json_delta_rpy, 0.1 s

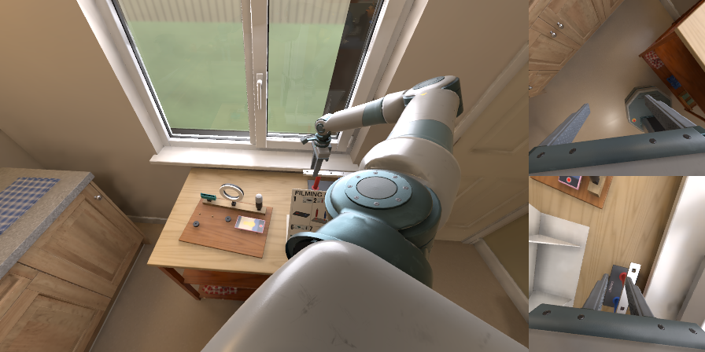R 334 -743 994, 0 0 -100, 65 -76 0, 40. L 464 332 1056, 0 0 -100, 0 -100 0, 128. Base. Head -51 47. Camera 104 -63 1670, 43 -53 -73, -78 -63 0

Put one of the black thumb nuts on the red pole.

{"right": {"position": {"x": 15.2, "y": 23.6, "z": 4.5}, "rotation": {"roll": -0.1, "pitch": 0.0, "yaw": 1.5}}}
